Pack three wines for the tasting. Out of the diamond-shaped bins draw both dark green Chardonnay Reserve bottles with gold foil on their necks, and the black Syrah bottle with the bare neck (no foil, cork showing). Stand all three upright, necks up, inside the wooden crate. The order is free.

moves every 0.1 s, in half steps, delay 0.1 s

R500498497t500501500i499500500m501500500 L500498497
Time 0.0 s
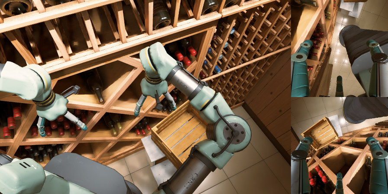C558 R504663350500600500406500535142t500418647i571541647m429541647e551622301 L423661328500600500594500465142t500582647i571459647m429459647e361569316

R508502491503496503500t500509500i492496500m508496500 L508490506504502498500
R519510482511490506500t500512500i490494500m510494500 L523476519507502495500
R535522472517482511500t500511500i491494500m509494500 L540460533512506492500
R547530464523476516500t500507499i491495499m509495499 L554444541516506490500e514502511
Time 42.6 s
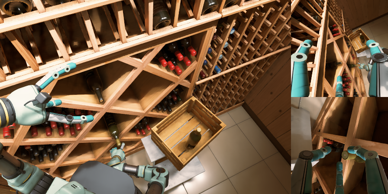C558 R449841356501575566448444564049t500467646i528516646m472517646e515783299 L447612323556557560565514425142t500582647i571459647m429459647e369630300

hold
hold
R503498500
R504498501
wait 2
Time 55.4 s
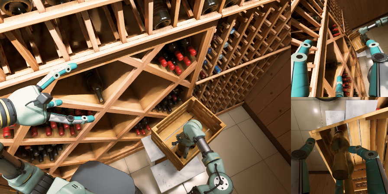C558 R554786348500600500510500600081t500422648i529517646m470517647e570714280 L448611323556557560565514425142t500582647i571459647m429459647e369630300

R498464499t500494499e497464503 L497464497e502468504
R497452497t500494498e497456503 L494450498e503456503
R497440497t500496498e497448503 L494440498e508450499
R497438497e497448503 L496440499e508450499
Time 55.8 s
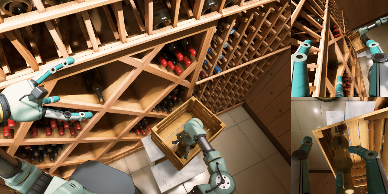C558 R554778348500600500510500600086t500415646i529517646m470517647e570706280 L447603323556557560565514425142t500582647i571459647m429459647e370623300

R498442499t500499500e497450503 L497444497e507450501
R497446500e499452504 L497448497e503452503
R497448500e499452504 L497450497e502452504
R497450500e499454504 L497452497e501452506
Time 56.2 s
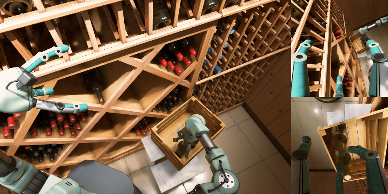C558 R554770348500600500510500600087t500414646i529517646m470517647e570699280 L447595323556557560565514425142t500582647i571459647m429459647e371616299

R497450497e499454504 L497452497e499452507
R498446499e497452503 L496448499e501450506
R498446499e497452503 L496448499e501450506
R498446499e499452504 L496446499e502450504
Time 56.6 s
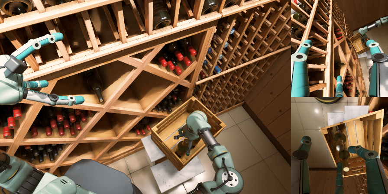C558 R554759348500600500510500600087t500414646i529517646m470517647e570688280 L448585323556557560565514425142t500582647i571459647m429459647e371605299

R497450497e499452504 L497450497e501450506
R497448497e499450504 L497448497e502450504
R497448497e499450504 L497448497e501450506
R498452499e499454504 L494454498e495452509
